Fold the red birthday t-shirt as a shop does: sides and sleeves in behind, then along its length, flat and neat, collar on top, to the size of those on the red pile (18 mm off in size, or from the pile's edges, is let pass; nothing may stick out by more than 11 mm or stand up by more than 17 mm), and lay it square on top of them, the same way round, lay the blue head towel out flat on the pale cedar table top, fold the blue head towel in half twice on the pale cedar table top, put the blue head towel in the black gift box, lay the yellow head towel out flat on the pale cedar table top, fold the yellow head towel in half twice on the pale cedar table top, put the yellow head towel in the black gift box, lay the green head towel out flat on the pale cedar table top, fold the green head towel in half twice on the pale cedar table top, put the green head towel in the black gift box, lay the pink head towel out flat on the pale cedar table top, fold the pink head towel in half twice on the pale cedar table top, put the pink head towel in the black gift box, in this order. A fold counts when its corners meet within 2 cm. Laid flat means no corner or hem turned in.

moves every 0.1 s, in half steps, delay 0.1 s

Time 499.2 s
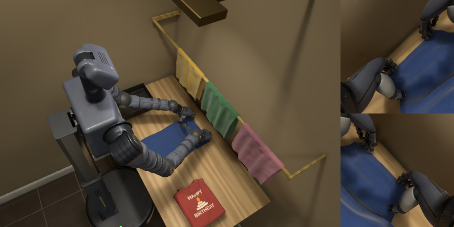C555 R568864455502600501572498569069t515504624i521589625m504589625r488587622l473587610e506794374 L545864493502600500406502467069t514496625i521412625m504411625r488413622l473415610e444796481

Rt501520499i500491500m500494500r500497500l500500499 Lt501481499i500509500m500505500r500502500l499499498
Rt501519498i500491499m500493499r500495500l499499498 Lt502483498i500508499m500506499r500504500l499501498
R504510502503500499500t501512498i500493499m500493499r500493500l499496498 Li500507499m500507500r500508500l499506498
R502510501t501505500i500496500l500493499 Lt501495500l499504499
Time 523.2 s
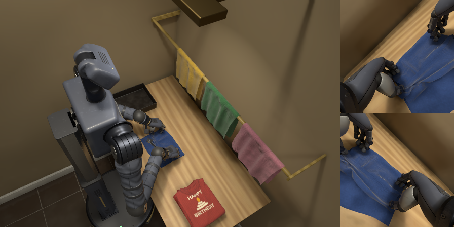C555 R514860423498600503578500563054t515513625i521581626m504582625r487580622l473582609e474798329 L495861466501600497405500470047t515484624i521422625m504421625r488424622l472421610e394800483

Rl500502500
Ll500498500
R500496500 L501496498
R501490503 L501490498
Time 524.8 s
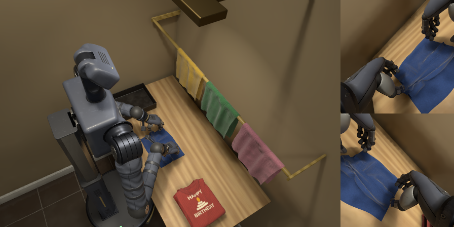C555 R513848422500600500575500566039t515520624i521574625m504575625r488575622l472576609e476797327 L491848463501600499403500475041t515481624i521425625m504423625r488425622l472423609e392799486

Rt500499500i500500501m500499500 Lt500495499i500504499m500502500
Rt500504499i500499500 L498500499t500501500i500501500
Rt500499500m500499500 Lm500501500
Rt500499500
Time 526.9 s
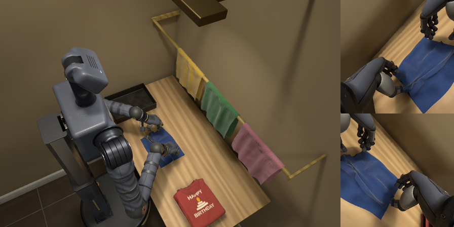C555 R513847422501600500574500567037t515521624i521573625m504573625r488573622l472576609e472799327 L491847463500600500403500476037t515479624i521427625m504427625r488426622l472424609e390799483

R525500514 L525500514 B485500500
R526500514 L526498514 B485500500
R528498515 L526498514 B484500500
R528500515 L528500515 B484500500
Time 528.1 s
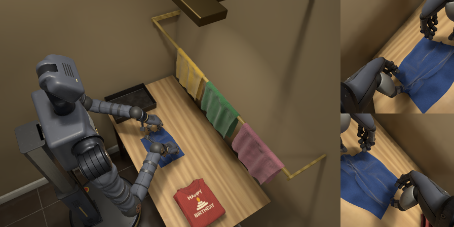C555 R512847422500600499574500567037t515521624i521573625m504573625r488573622l472576609e467799329 L491847463500600500403500476037t515479624i521427625m504427625r488426622l472424609e389799476

R530500516 L530500516 B483500500
R530500516 L530500516 B483500500
R528500515 L528500515 B483500500
R528498515 L526500514 B484500500
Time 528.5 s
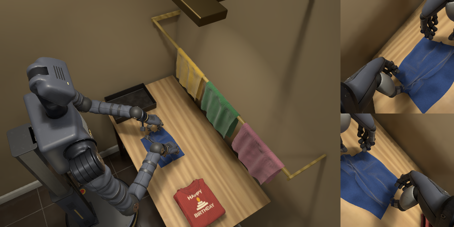C555 R512847422500600499574500567037t515521624i521573625m504573625r488573622l472576609e464798331 L491847462500600500403500476037t515479624i521427625m504427625r488426622l472424609e388798472

R528498515 L526498514 B484500500
R526500514 L528498515 B485500500
R526500514 L526500514 B485500500
R525500514 L525500514 B486500500
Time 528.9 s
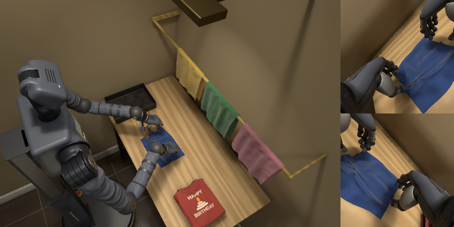C555 R512847422500600500574500567037t515521624i521573625m504573625r488573622l472576609e461797332 L491847462500600500403500476037t515479624i521427625m504427625r488426622l472424609e388797470

R523500513 L523500513 B486500500
R521500512 L521500512 B487500500
R521500512 L521500512 B488500500
R519498511 L519500511 B489500500
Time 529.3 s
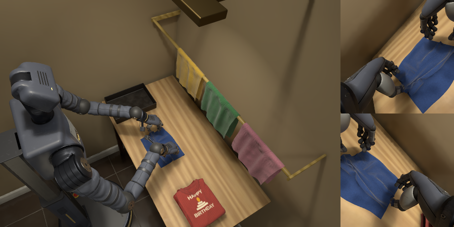C555 R512847422501600500574500567037t515521624i521573625m504573625r488573622l472576609e460796332 L490847462500600500403500476037t515479624i521427625m504427625r488426622l472424609e387796468

R518500508 L519500511 B489500500
R518500508 L515500509 B490500500
R514500509 L515498507 B492500500
R512500508 L513498506 B493500500
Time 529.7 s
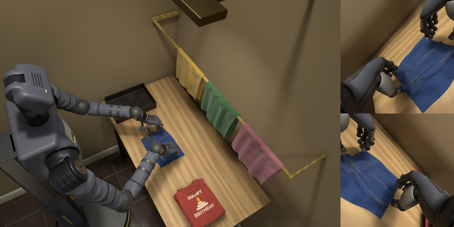C555 R512847421501600500574500567037t515521624i521573625m504573625r488573622l472576609e457795333 L490847462500600500403500476037t515479624i521427625m504427625r488426622l472424609e387794465

R512500508 L513500506 B493500500
R511500505 L510502507 B494500500
R507498503 L507500503 B496500500
R505500503 L505500504 B497500500
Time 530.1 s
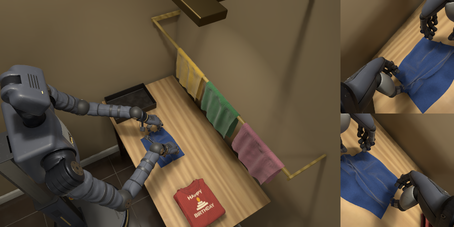C555 R512847421501600500574500567037t515521624i521573625m504573625r488573622l472576609e457794334 L490847462500600500403500476037t515479624i521427625m504427625r488426622l472424609e387793464

R505500503 B497500500
L504500502
hold
hold
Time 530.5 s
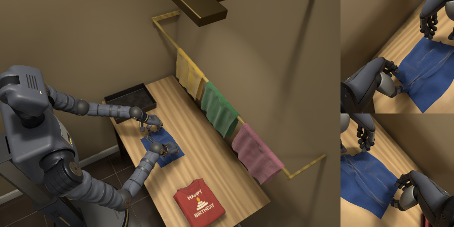C555 R512847421501600500574500567037t515521624i521573625m504573625r488573622l472576609e456794334 L490847462500600500403500476037t515479624i521427625m504427625r488426622l472424609e387793464

L500500500
hold
hold
R494500495 L491500496
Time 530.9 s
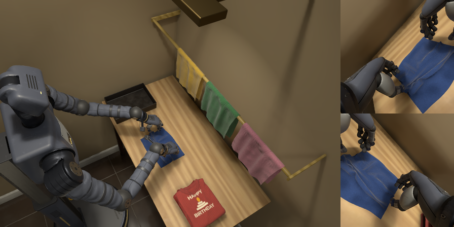C555 R512847421501600500574500567037t515521624i521573625m504573625r488573622l472576609e456794334 L490847462500600500403500476037t515479624i521427625m504427625r488426622l472424609e387793464

R486500491499500502500l500499500 L481500489499500502500m500499500r500501500l500501500
R478502485t500505500i500498500m500499500 L468502483m500501500
R472504480498500504500t500501500i500499500l500499500 L461504480500500504500m500499500
R465508475496500505500t500504500i500498500 L454510476499500506500t500496499i500503499m500501500
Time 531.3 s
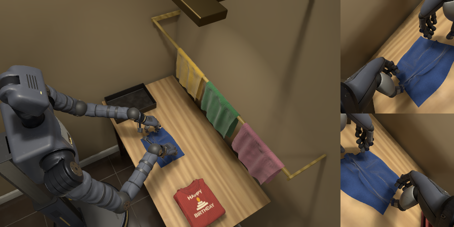C555 R508848418499600499574501567034t515523624i521572625m504573625r488573622l472575609e454795331 L484848459498600500403498476037t515479624i521427625m504427625r488427622l472425609e382795463

R464512477496500505500t500499500i500500501m500499500r500499500l500499500 L453512474497500505500t500499500i500501500m500502500r500501500l500501500
R468518479496500505500 L456518475497500505500t500496500i500502500m500501500
R474520481496500505500t500499500m500501500r500499500l500499500 L464520479499500506500t500501501i500500501m500502501l500501500
R478524485496500505500i500499499m500499500 L470524484499500506500t500497500i500502500m499500500
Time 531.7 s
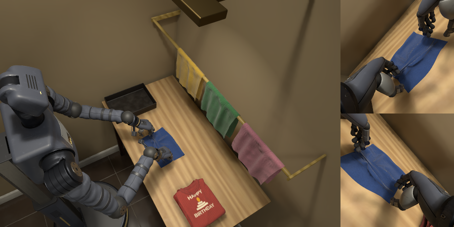C555 R501851413496600496574506567034t515523624i521572626m504572625r488572622l472574609e451797326 L475851454494600499403494476032t515476624i521429625m504428625r488428622l472426609e375798462

R483526490497500505500m499500500r500499500l500499500 L477526487499500506500t500501500i501500500m500501500r500501500l500501500
R490528493497500505500m500498500 L485528491497500505500i500500499
R495528497 L494528495498500504500i500499500
R498530499497500501500 L496530498
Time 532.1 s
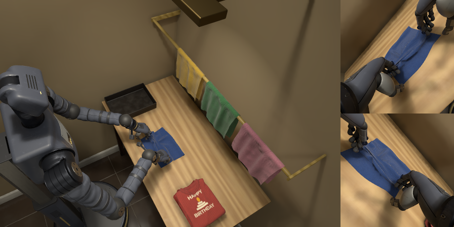C555 R499856412493600494574510567033t515523624i521571625m504571625r488571622l472574609e449798326 L472856452491600497403490476032t515477624i521430625m504429625r488429622l472426609e373798461

R498532499 L498530499499500502500
R500526500 L500526500
R500518500 L502518501
R500510500 L500510500
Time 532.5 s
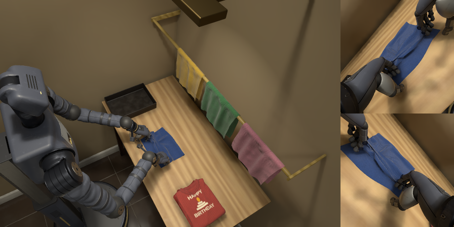C555 R498862412493599493574510567033t515523624i521571625m504571625r488571622l472573609e448798328 L471862452490599497404489476033t515477624i521429625m504429625r488429622l472427609e374799459

R500502500
hold
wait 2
R500502500 L500502500
hold
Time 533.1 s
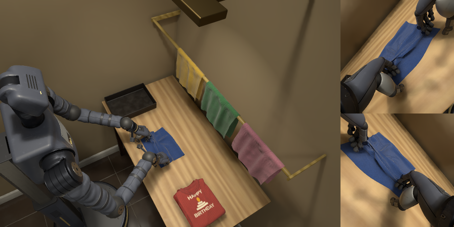C555 R498863412493599493574510566033t515523624i521571625m504571625r488571622l472573609e448798328 L471863452490599497404489476033t515477624i521429625m504429625r488429622l472427609e374799459

hold
hold
L500502500
R500502500
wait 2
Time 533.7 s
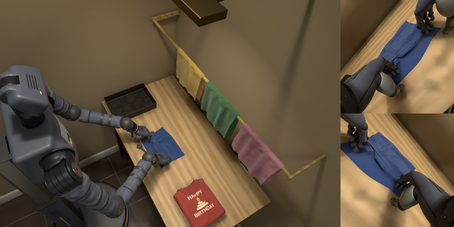C555 R498863412493599493574510567033t515523624i521571625m504571625r488571622l472573609e448798328 L471864452490599497404489476033t515477624i521429625m504429625r488429622l472427609e374799459

hold
R498500499 L498500499
R495500497 L495502497
R490500493 L491502496
R486500491 L489502495
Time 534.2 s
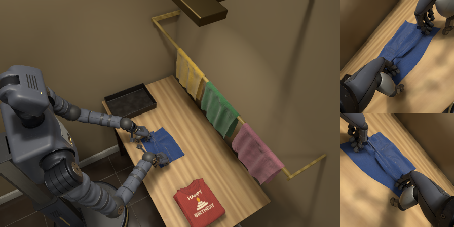C555 R497863411493599493574510567033t515523624i521571625m504571625r488571622l472573609e447798327 L471864451490599497404489476033t515477624i521429625m504429625r488429622l472427609e373799459

R482502492 L485502493
R478502490 L482502492
R477500487 L480502491
R475502486 L480504491
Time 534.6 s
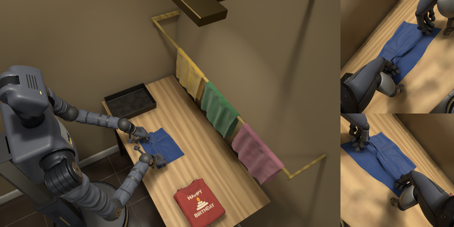C555 R494864409493600493574510567033t515523624i521571625m504571625r488571622l472573609e445799325 L468864450490599497404490476033t515477624i521429625m504429625r488429622l472427609e371800458

R475502486 L482504492
R475502488i500500501 L480504491i500501500
R476502489 L480502491
R475502486 L480504491
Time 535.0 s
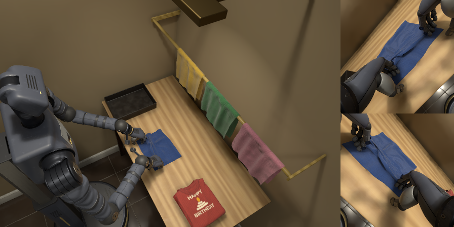C555 R489863407493600493574510567033t515523624i521571625m504571625r488571622l472573609e442800321 L464864448490599497404490476033t515477624i521429625m504429625r488429622l472427609e367800458

R475504486499500502500 L480504491
R475504486 L480502491
R475504486 L479502493
R475504486 L480504491
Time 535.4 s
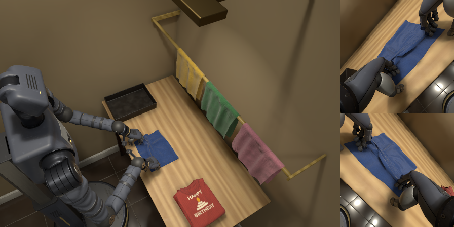C555 R484863404493600493574510567033t515523624i521571626m504571625r488571622l472573609e439800318 L460864446490599497403490476033t515477624i521430625m504429625r488429622l472427609e363801457

R475502486 L480504491
R475502486 L480502491
R475504486i500499499 L480502491
R475504486 L482504492
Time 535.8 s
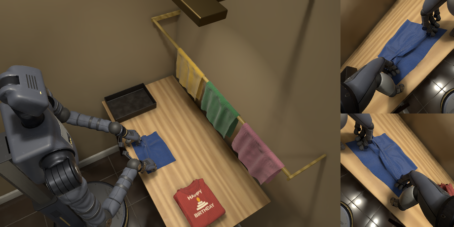C555 R478863401493600493574510566033t515523624i521571626m504571625r488571622l472573609e435801314 L455864444490599497404490476033t515477624i521430625m504429625r488429622l472427609e359801456

R475502488 L482504492
R475502488 L480504491
R476502489 L480504491
R481502489 L482504492i500499500
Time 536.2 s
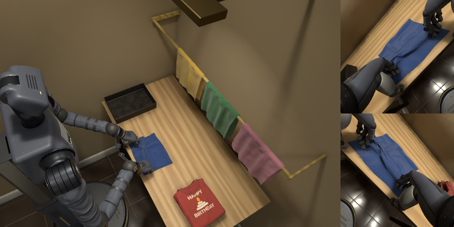C555 R473864399493599493574510566033t515523624i521571625m504571625r488571622l472573609e432801311 L452864442490599497403490476033t515477624i521430625m504429625r488429622l472427609e356801456

R484502492 L485502493
R489502495 L491504496
R493502497i501499501 L495504497
Rm499501501
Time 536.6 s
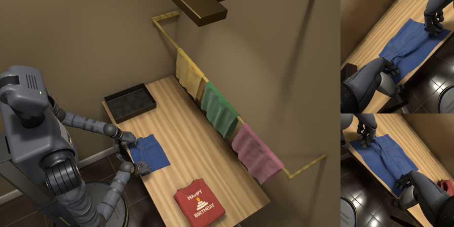C555 R470864397493599493574510566033t515523624i521571625m504571625r488571622l472573609e430801309 L450864441490599497404490476033t515477624i521429625m504429625r488429622l472427609e353801455

Li500500501m499501501
R500504500
Ri500501500
Rm501500500 Li501500500
R500504500500500500500i499500500 L498504499500500500500
